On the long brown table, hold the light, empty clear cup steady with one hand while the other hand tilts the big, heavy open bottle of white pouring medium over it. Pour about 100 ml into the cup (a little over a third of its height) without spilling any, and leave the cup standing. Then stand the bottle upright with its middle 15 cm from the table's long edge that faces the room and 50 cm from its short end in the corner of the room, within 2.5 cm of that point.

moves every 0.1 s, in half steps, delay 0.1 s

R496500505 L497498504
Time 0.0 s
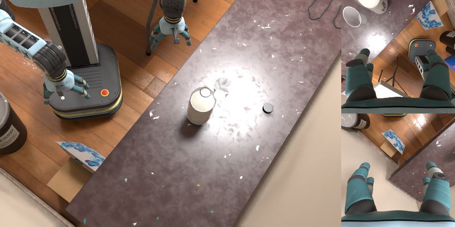C567 R432769377500600500598500518112t519434631i519566631m481566631r481434631e378734428 L517776437500600500402500482112t519566631i519434631m481434631r481566631e522734513

L505498502
L519496497498500501500
L544494488
L573490480494502501500
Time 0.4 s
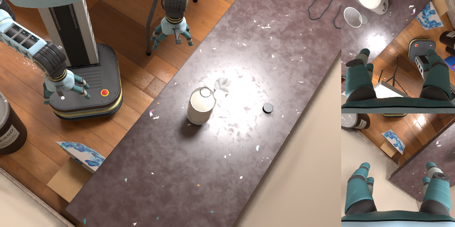C567 R432769377500600500598500518112t519434631i519566631m481566631r481434631e379734429 L519776437499600500402499482112t519566631i519434631m481434631r481566631e522734512

L599490473490502503500
L617488468486504503500
L623486467479504502500
L622486470473506501500
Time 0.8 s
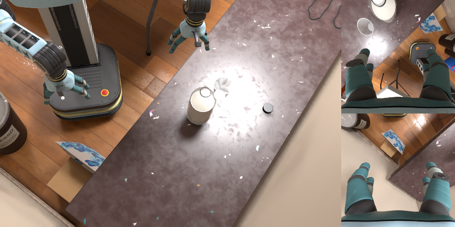C567 R433769377500600500598500518112t519434631i519566631m481566631r481434631e379734429 L536775431496600494401495484112t519566631i519434631m481434631r481566631e522733509

L610486476464506501500
L595488486460506501500
L574488499454506499500
L556488507452508498500e518638513
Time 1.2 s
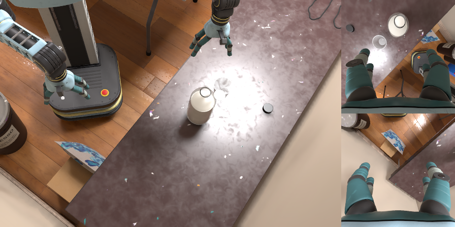C567 R433769377500600500598500518112t519434631i519566631m481566631r481434631e379734429 L555773427493597475401490489112t519566631i519434631m481434631r481566631e522734507

L537490510451508497500e506674495
L527494513452508498500e494668480
L523496522453504497500
L521494527453504497500
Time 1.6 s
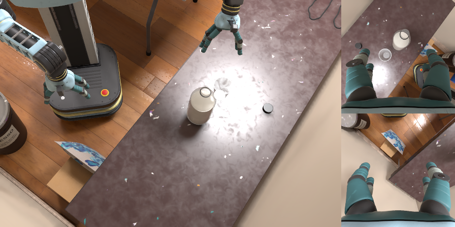C567 R433769377500600500598500518112t519434631i519566631m481566631r481434631e379734429 L562771428492585448401489497112t519566631i519434631m481434631r481566631e524759507

L521492532452504496500
L524488533452504496500
L528488532454504495500
L533486532454502495500
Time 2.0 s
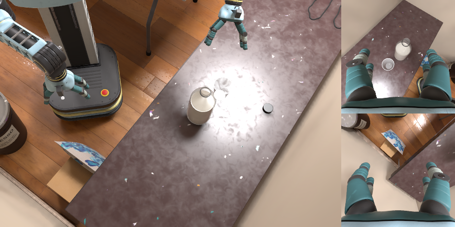C567 R433769377500600500598500518112t519434631i519566631m481566631r481434631e379734429 L567769432492567426400491503112t519566631i519434631m481434631r481566631e520776507

R495500503 L535482531453502493500
L539480531452502494500
L541480530454502495500
L543482530457500496500
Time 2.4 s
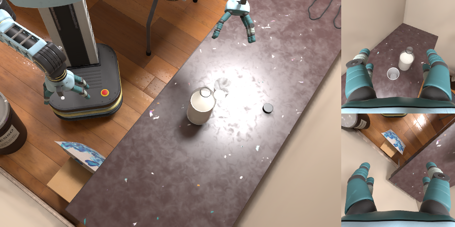C567 R432769377500600500598500518112t519434631i519566631m481566631r481434631e379734429 L574766437492544411400496507112t519566631i519434631m481434631r481566631e517783506

L537484523466500495500
L527488517475500495500
L515490510485500497500
L505494506
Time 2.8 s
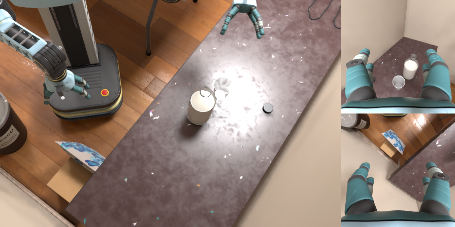C567 R433769377500600500598500518112t519434631i519566631m481566631r481434631e379734429 L580763441492526404400499508112t519566631i519434631m481434631r481566631e517783505

hold
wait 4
L495498503
L493496504
hold
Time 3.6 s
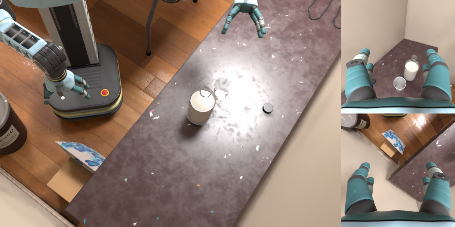C567 R433769377500600500598500518112t519434631i519566631m481566631r481434631e379734429 L581763441493524403400500507112t519566631i519434631m481434631r481566631e517783504

hold
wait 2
R496504505 L496502502
R496512505e499514498 L496510502e500514496
R494524505e500528500 L496522502e502526495
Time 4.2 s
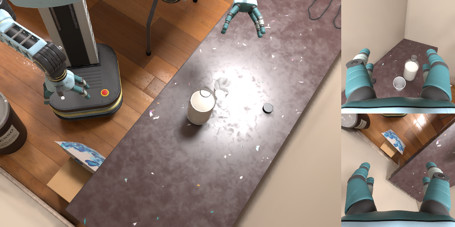C567 R433769377500600500598500518112t519434631i519566631m481566631r481434631e379734429 L580762441493524403400500508112t519566631i519434631m481434631r481566631e517783505

R494536505e504540503 L498534501e503538496
R496546505e504548503 L498544501e502546499
R496556505e498554496 L499554503e500552500
R496566505e491562491 L497564504e497558499
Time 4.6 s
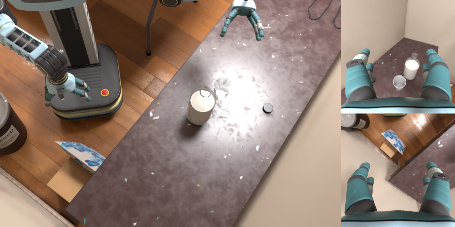C567 R432775377500600500598500518112t519434631i519566631m481566631r481434631e378740428 L580768441493524403400500507112t519566631i519434631m481434631r481566631e517789504

R495562503e495560494 L496560502e497558499
R495556503e499556498 L496554500e499554498
R495550503e503552501 L496550502e500550500
R496548505e504550503 L496546502e500548500
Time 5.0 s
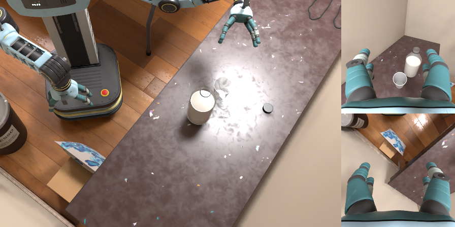C567 R432786377500600500598500518112t519434631i519566631m481566631r481434631e377750427 L580779441493524403400500507112t519566631i519434631m481434631r481566631e516799504

R496546505e506548503 L496544502e500548500
R496548505e504550503 L496546502e500548500
R496550505e504550503 L496548502e500548500
R496550505e504550503 L498548501e502548499
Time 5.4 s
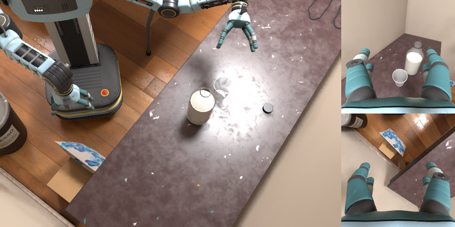C567 R432794377500600500598500518112t519434631i519566631m481566631r481434631e377758427 L580787441493524403400500507112t519566631i519434631m481434631r481566631e516808504

R497550504e505552504 L498550501e502550499
R497548504e506552503 L499548503e502550499
R496552505e504554503 L497550504e500552500
R495552503e504554503 L496550502e500552500
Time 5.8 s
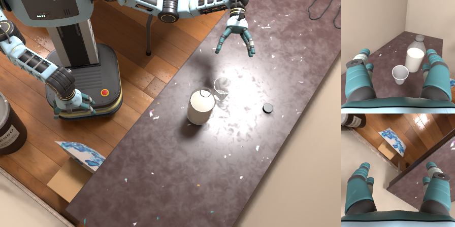C567 R432803377500600500598500518112t519434631i519566631m481566631r481434631e377767427 L581796441493524403400500507112t519566631i519434631m481434631r481566631e516816504

R495550503e504552503 L496548502e500552500
R496550502e506552503 L496548502e500550500
R497550504e504550503 L496548502e500548500
R497546504e504548503 L498544501e502546499
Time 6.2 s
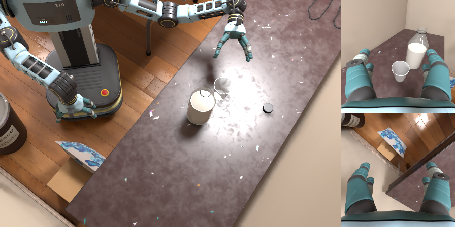C567 R432813377500600500598500518112t519434631i519566631m481566631r481434631e377778427 L580806441493524403400500507112t519566631i519434631m481434631r481566631e516828504

R496546505e503548501 L498546501e502548499
R495550503e503552501 L498548501e502550499
R495552503e504554503 L496550502e500552500
R497552504e505552504 L496548502e500552500
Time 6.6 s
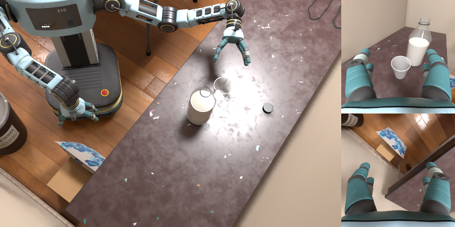C567 R432821377500600500598500518112t519434631i519566631m481566631r481434631e377784427 L580814441493524403400500507112t519566631i519434631m481434631r481566631e516834504

R497548504e507550505 L496546502e502550499
R497540504e512546510 L498540501e502546499
R495530503e515540512 L498530501e504538500
R496520505e512526510 L498518501e503526501
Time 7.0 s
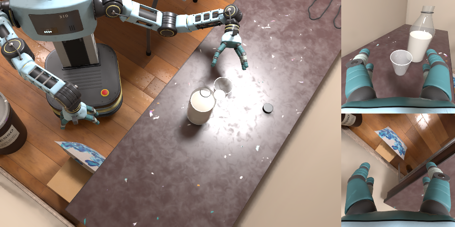C567 R432829377500600500598500518112t519434631i519566631m481566631r481434631e377793427 L580822441493524403400500507112t519566631i519434631m481434631r481566631e516843504

R497510504e507514510 L497506504499500498500
hold
L496500502
hold
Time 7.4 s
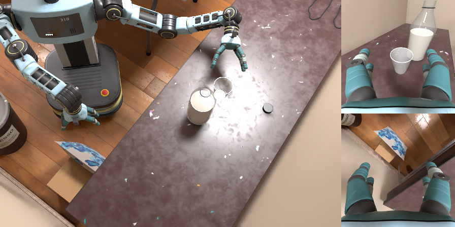C567 R432831377500600500598500518112t519434631i519566631m481566631r481434631e379796429 L580824441493524403400500507112t519566631i519434631m481434631r481566631e517846504

L498500501
hold
Lt500497500i500504500m500504500r500496500
L496504500t500488500i500512500m500512500r500488500
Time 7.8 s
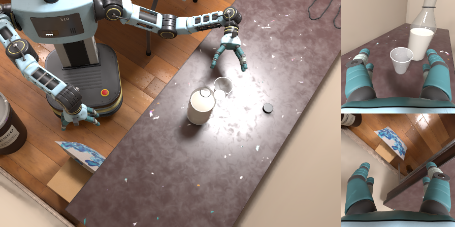C567 R432832377500600500598500518112t519434631i519566631m481566631r481434631e379796429 L580825441493524403400500507112t519566631i519434631m481434631r481566631e517846504

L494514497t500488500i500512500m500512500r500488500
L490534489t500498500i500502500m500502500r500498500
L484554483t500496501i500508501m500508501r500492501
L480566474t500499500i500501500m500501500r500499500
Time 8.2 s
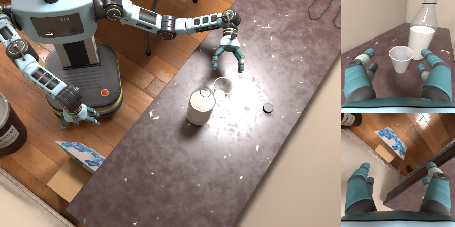C567 R432832377500600500598500518112t519434631i519566631m481566631r481434631e379796429 L580828440493524403400500507097t519557631i519443631m481443631r481557631e516848504

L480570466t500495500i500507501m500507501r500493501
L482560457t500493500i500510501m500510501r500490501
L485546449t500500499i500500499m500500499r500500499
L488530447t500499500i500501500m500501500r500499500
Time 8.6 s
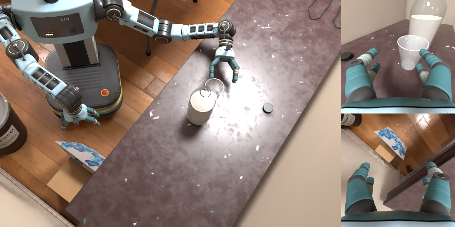C567 R432832377500600500598500518112t519434631i519566631m481566631r481434631e379796429 L577841433493524403400500507082t519550632i519452632m481452632r481548632e511855502

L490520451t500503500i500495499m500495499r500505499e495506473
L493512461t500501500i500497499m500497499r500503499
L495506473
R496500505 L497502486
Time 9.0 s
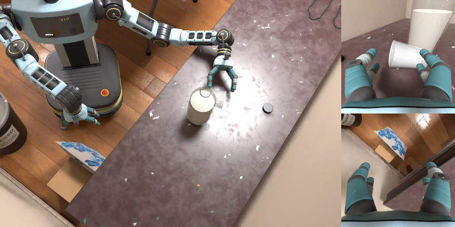C567 R432832377500600500598500518112t519434631i519566631m481566631r481434631e379796429 L576844425492524403400500508088t519552631i519448631m481448631r481553631e510856498

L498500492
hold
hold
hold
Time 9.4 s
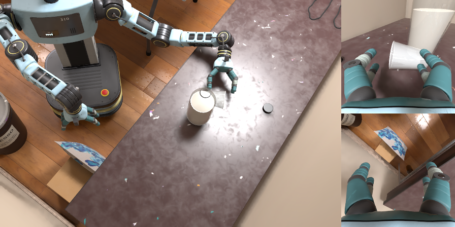C567 R432832377500600500598500518112t519434631i519566631m481566631r481434631e379796429 L576844425492524403400500508089t519552631i519448631m481448631r481553631e510855498

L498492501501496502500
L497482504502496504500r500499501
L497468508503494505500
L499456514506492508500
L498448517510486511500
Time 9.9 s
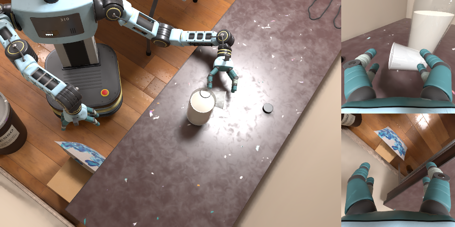C567 R432832377500600500598500518112t519434631i519566631m481566631r481434631e379796429 L575841425494526404400498506089t519552631i519447631m481447631r481553631e511855499

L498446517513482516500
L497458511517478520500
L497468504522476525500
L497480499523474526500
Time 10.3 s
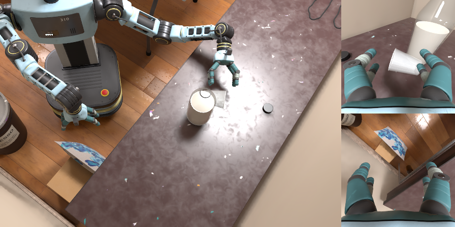C567 R432832377500600500598500518112t519434631i519566631m481566631r481434631e379796429 L576834427500532405401490496089t519552631i519447631m481447631r481552632e512853501

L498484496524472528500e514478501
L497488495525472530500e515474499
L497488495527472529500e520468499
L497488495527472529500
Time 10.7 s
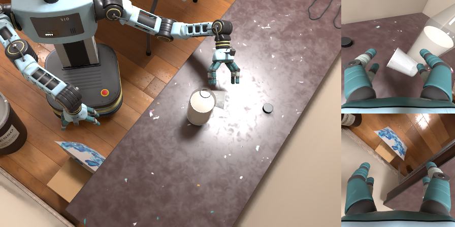C567 R432832377500600500598500518112t519434631i519566631m481566631r481434631e379796429 L576831427508546412406475478089t519552631i519447631m481447631r481552632e515849502

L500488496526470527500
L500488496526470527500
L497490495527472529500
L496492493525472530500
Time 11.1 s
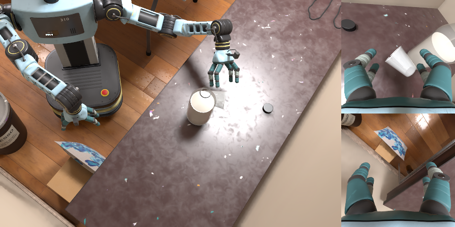C567 R432832377500600500598500518112t519434631i519566631m481566631r481434631e379796429 L576830426513562423417465457089t519552631i519447631m481447631r481552632e518843502

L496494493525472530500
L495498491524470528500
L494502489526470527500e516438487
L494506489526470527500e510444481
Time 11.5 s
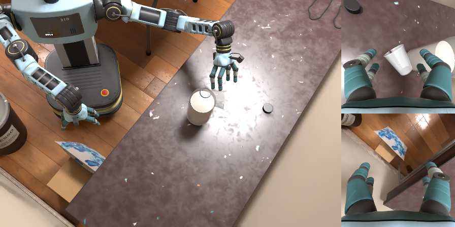C567 R432832377500600500598500518112t519434631i519566631m481566631r481434631e379796429 L576830424513575436433459439089t519552631i519447631m481447631r481552632e522832502

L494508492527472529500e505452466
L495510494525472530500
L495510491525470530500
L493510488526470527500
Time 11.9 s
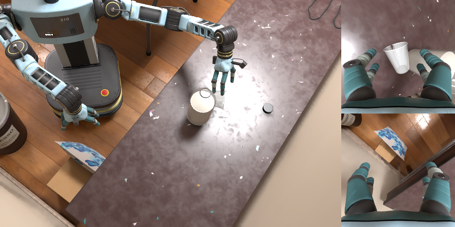C567 R432832377500600500598500518112t519434631i519566631m481566631r481434631e379796429 L575832422508586450452460422089t519552631i519447631m481447631r481552632e524823496

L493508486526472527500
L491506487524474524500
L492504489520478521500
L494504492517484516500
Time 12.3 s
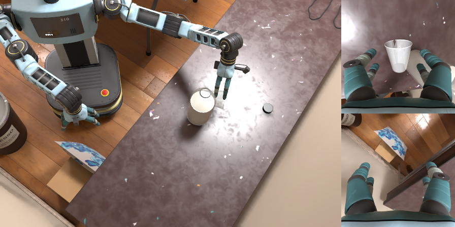C567 R432832377500600500598500518112t519434631i519566631m481566631r481434631e379796429 L575834421500594465474466410089t519552631i519447631m481447631r481552632e522818483

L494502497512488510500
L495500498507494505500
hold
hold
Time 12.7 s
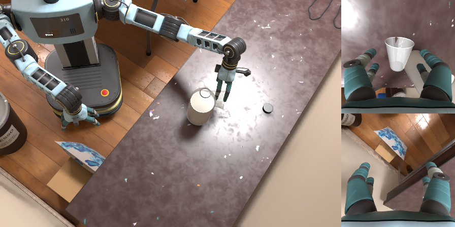C567 R432832377500600500598500518112t519434631i519566631m481566631r481434631e379796429 L574835420495596473484472405089t519552631i519447631m481447631r481552632e519811476

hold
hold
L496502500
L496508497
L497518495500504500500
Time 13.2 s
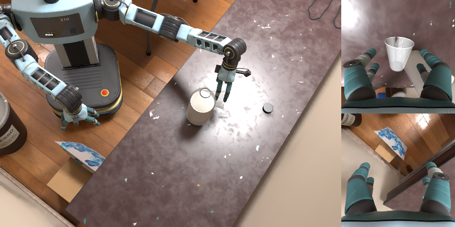C567 R432832377500600500598500518112t519434631i519566631m481566631r481434631e379796429 L574836419495596473484472405089t519552631i519447631m481447631r481552632e519811476

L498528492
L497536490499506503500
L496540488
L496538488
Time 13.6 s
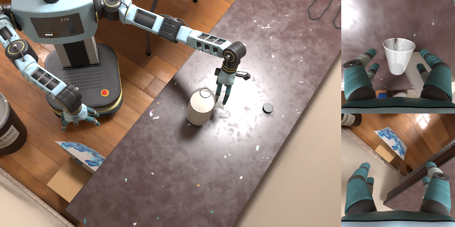C567 R432832377500600500598500518112t519434631i519566631m481566631r481434631e379796429 L574840418493596473482472406089t519552631i519447631m481447631r481552632e518812475

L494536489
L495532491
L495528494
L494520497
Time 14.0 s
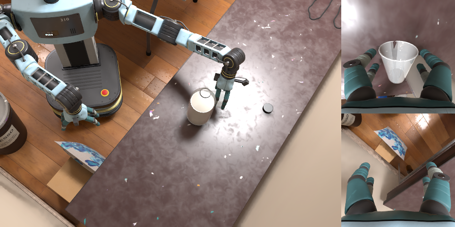C567 R432832377500600500598500518112t519434631i519566631m481566631r481434631e379796429 L574847416492596473482472406089t519552631i519447631m481447631r481552632e518814474

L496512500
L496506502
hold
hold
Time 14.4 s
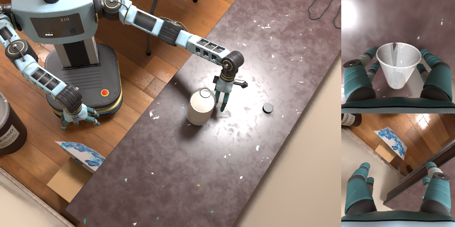C567 R432832377500600500598500518112t519434631i519566631m481566631r481434631e379796429 L574850415492596473482472406089t519552631i519447631m481447631r481552632e518816474

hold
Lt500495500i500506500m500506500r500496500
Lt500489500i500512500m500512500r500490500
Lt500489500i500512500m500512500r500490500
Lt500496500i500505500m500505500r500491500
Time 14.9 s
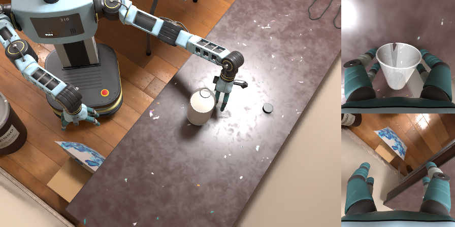C567 R432832377500600500598500518112t519434631i519566631m481566631r481434631e379796429 L574850415492596473482472406079t519548631i519452631m481452631r481549632e518816474

Lt500501500i500499500m500504500r500497499
Lm500499500r500497499
Lt500496500i500506500m500505500r500497500
Lt500491500i500512500m500510500r500492500
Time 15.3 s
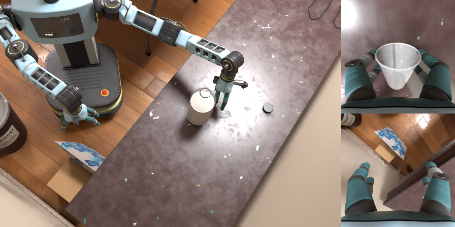C567 R432832377500600500598500518112t519434631i519566631m481566631r481434631e379796429 L574850415492596473482472406074t519545631i519455631m481458631r481541631e518816474

Lt500489499i500516499m500515499r500488499
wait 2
Lt500492500
Lt500493500i500511500m500511499r500493500
Lt500495500i500508500m500507499r500496500
Lt500497500i500504500m500504500r500499500
L496494505t500499500i500502500m500502500r500501500
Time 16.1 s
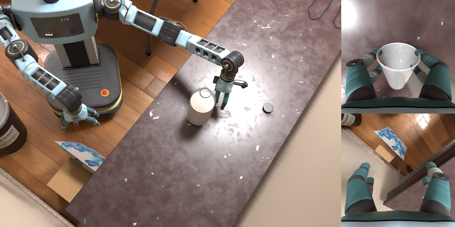C567 R432832377500600500598500518112t519434631i519566631m481566631r481434631e379796429 L574850415492596473482472406066t519542631i519460631m481462631r481537631e518816474

L497490506m500502500
L500482509t500495500i500506500m500506500r500496500
L502472512496502500500t500492500i500510500m500510499r500491500
L506466515488504502500t500491500i500511499m500511499r500490499
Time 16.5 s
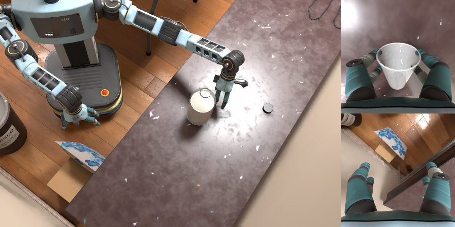C567 R432832377500600500598500518112t519434631i519566631m481566631r481434631e379796429 L574847416492596472481471406067t519542631i519459631m481462631r481538631e518815474

L508464519480506504500
L509470518470508507500m500510499
L508474516462510509500t500494500i500508500m500508499r500495500
L507476512455512508500t500496500i500505500m500505500r500497500
